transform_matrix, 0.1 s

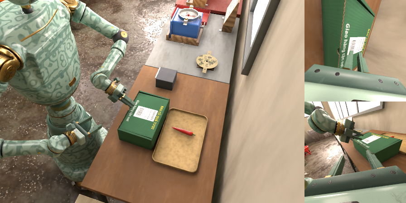R 344 -160 163, 40 90 -18, 92 -40 0, 66. L 465 20 142, 81 -2 -58, 58 -3 81, 14. Base. Camera 812 -713 1113, -20 62 -76, 95 31 1
right matrix: 0.070 0.915 0.397 0.344 0.163 -0.403 0.900 -0.160 0.984 0.001 -0.177 0.163; gripper: 0.066
left matrix: 0.038 0.583 0.812 0.465 0.999 -0.033 -0.022 0.020 0.014 0.812 -0.584 0.142; gripper: 0.014
base: 0.000 0.000 0.000

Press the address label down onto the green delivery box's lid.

left matrix: 0.038 0.597 0.801 0.476 0.999 -0.034 -0.022 0.019 0.014 0.801 -0.598 0.146; gripper: 0.007
